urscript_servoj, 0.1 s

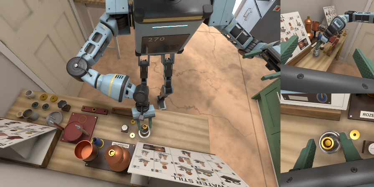R joints 96 39 -93 110 -136 71 73, 541 -151 119, 50 5 -87, 10 -99 0, 48. L joints 44 51 14 109 -49 81 -47, 424 299 434, 16 -98 -11, -99 -16 -5, 110. Torso joints 440. Base. Camera 777 -186 900, -49 3 -87, 7 100 -1
servoj([1.6706, 0.6892, -1.6229, 1.9157, -2.3757, 1.2387, 1.2724]) # right
rq_move(144) # right
servoj([0.7755, 0.8879, 0.2365, 1.9043, -0.8596, 1.4149, -0.8145]) # left
rq_move(0) # left
set_torso([0.440])
set_base([0.000, 0.000, 0.0000])

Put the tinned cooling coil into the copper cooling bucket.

servoj([1.6634, 0.6850, -1.6243, 1.9036, -2.3833, 1.2292, 1.2703]) # right
set_base([0.000, 0.000, 0.0001])
